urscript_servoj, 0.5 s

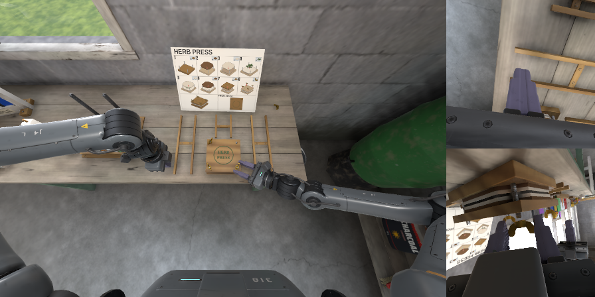R joints 60 61 -115 125 15 -10 -129, 379 -69 86, 45 78 -43, -87 50 0, 37. L joints 104 48 -116 125 -72 -1 74, 380 230 132, 0 0 -100, 100 0 0, 0. Torso joints 481. Base. Head 0 69. Camera 216 0 728, 37 0 -93, 0 -100 0
servoj([1.0474, 1.0728, -2.0059, 2.1830, 0.2559, -0.1802, -2.2486]) # right
rq_move(154) # right
servoj([1.8066, 0.8456, -2.0263, 2.1807, -1.2556, -0.0241, 1.2920]) # left
rq_move(255) # left
set_torso([0.481])
set_base([0.000, 0.000, 0.0000])
set_head([0.0002, 1.1971])

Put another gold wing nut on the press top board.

servoj([1.0337, 1.0587, -2.0119, 2.1624, 0.2753, -0.1715, -2.2560]) # right
rq_move(254) # right
servoj([1.8080, 0.8468, -2.0261, 2.1811, -1.2565, -0.0235, 1.2911]) # left
set_head([-0.0027, 1.1961])
